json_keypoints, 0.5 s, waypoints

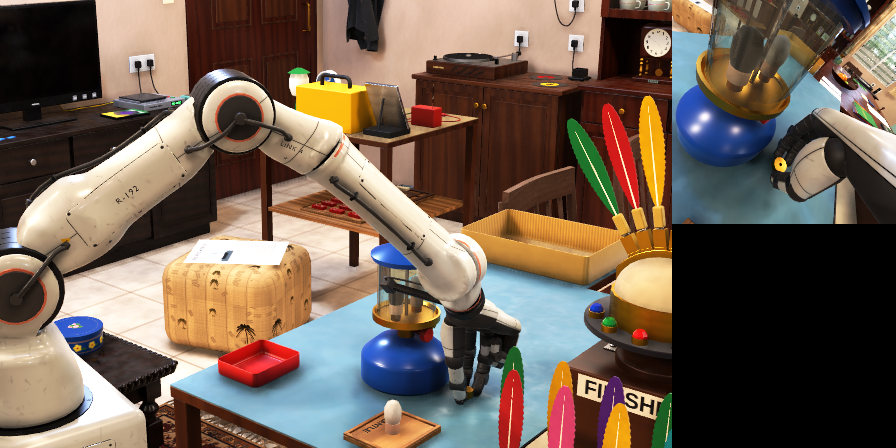R 758 -117 801, -1 0 -100, 91 40 -1, 19, tips 22 45 177, 34 87 178, 9 84 177, -14 61 80, -31 59 72. Camera -313 -1223 1549, 56 77 -29, 81 -59 0
{"arm": {"points": [759.5, -117.9, 921.2, 740.5, -125.4, 801.4, 776.4, -109.5, 801.1], "thumb": [21.6, 44.8, 176.5], "index": [34.2, 86.8, 178.0], "middle": [8.8, 83.9, 177.4], "ring": [-14.2, 61.0, 79.7], "little": [-31.1, 59.4, 72.1]}}

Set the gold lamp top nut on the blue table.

{"arm": {"points": [759.8, -117.6, 994.3, 729.9, -130.4, 874.4, 788.0, -103.8, 874.1], "thumb": [21.4, 32.0, 176.6], "index": [34.2, 100.0, 178.0], "middle": [8.8, 99.7, 177.4], "ring": [-14.2, 60.5, 84.8], "little": [-30.7, 57.5, 76.7]}}
